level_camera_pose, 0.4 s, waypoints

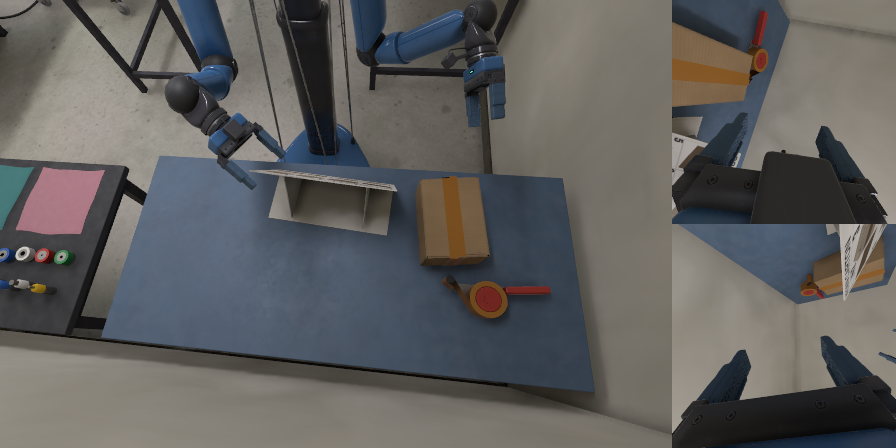R -198 639 373, 70 46 -54, 54 15 83, 94. L 314 662 502, 10 47 -88, 13 -88 -46, 94. Base. Camera 1067, -6 94 34, 100 6 0
R450660343570546446554515583094 L579665376510547412513412454094 B500500500

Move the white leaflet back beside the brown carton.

R450659343570544444555516582094 L579665375510547412513412454094
